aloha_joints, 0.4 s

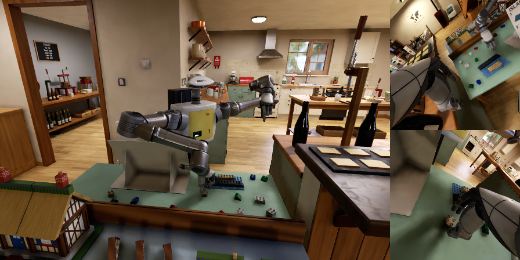R joints 84 80 -92 119 133 -57 -79, 475 -266 38, -1 0 -100, -42 91 1, 45, tips 14 21 134, 25 81 135, 7 81 135, -11 43 71. L joints 74 83 -27 137 107 -78 35, 461 199 340, 0 0 -100, -71 71 0, 34, tips 13 -16 134, 16 -85 135, 7 -47 80, -11 -44 71. Torso joints 551. Base. Camera 1141 -847 637, -75 58 -30, 61 79 0
[1.293, 1.451, -0.471, 2.397, 1.875, -1.367, 0.607, 0.33, 0.013, -0.016, 0.134, 0.016, -0.085, 0.135, 0.007, -0.047, 0.080, -0.011, -0.044, 0.071, 1.460, 1.396, -1.612, 2.076, 2.316, -0.991, -1.376, 0.43, 0.014, 0.021, 0.134, 0.025, 0.081, 0.135, 0.007, 0.081, 0.135, -0.011, 0.043, 0.071, 0.551, 0.000, 0.000, 0.000]

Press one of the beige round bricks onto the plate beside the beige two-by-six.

[1.293, 1.451, -0.471, 2.397, 1.875, -1.367, 0.607, 0.33, 0.013, -0.016, 0.134, 0.016, -0.086, 0.135, 0.007, -0.047, 0.080, -0.011, -0.044, 0.070, 1.432, 1.382, -1.618, 2.072, 2.291, -0.970, -1.385, 0.32, 0.014, 0.026, 0.134, 0.025, 0.075, 0.135, 0.007, 0.074, 0.135, -0.011, 0.043, 0.071, 0.551, 0.000, 0.000, 0.000]
